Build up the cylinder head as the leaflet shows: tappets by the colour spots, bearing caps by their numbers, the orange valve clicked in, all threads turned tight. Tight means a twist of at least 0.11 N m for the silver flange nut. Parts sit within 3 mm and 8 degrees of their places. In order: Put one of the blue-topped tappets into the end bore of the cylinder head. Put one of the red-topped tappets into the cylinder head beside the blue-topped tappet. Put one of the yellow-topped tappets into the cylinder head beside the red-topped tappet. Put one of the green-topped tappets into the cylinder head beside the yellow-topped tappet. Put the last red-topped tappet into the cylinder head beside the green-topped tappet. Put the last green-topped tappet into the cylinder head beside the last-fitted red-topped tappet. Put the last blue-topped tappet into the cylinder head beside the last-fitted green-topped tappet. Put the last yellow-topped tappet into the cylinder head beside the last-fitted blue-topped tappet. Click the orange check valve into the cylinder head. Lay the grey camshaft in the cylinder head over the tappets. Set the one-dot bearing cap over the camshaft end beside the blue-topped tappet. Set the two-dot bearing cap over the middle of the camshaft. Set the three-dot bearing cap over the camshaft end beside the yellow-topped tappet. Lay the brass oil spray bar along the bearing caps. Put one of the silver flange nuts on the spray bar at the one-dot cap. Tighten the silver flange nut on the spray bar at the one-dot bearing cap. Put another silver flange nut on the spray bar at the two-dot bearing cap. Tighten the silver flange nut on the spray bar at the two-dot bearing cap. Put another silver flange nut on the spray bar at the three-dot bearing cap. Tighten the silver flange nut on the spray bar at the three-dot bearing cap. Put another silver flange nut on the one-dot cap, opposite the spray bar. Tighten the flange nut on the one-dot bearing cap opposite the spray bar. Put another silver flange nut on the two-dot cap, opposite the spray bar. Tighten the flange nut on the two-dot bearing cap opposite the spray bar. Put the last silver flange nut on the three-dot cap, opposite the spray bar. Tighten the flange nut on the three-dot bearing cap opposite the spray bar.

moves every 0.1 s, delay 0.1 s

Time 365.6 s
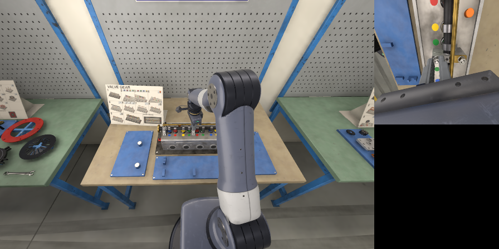C548 R508652381499600500482500598012e526544315 E500548

R503500499500540499500
R503500499500533499500
R503500499500528499500
R503500499500523499500
R503500499500519499500
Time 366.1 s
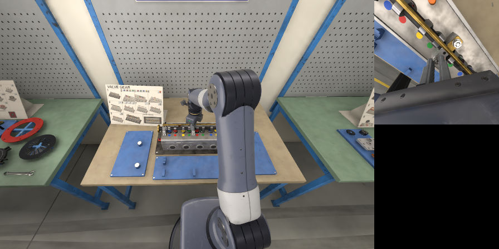C548 R508652381499600500549500587012e526543314 E500548

R503500499499513499500
R503500499499508499500
R503500499500506499500
R503500499501505500500
R501499499500498500500
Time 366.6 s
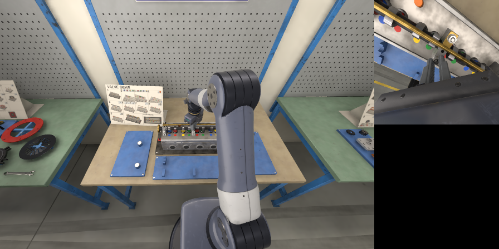C548 R508652381500600500565501576012e526544314 E500548

hold
hold
hold
hold
R501499499500501500510
R501499499500501500503
